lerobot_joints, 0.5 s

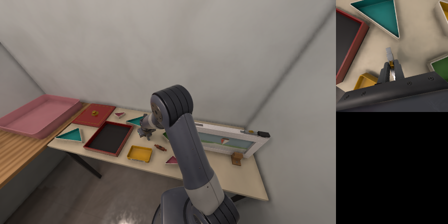R joints -32 45 91 -4 22 8, 511 280 71, 33 17 -93, 47 -88 0, 15. Torso joints 511. Head -3 43. Camera 24 151 742, 73 -4 -68, -5 -100 0
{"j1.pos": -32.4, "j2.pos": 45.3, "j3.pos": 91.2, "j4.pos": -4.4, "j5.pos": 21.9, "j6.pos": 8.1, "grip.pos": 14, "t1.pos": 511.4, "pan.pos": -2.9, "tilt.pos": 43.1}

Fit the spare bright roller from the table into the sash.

{"j1.pos": -27.1, "j2.pos": 30.1, "j3.pos": 91.4, "j4.pos": 7.3, "j5.pos": 37.6, "j6.pos": -17.5, "grip.pos": 0, "t1.pos": 511.3, "pan.pos": -2.9, "tilt.pos": 43.1}
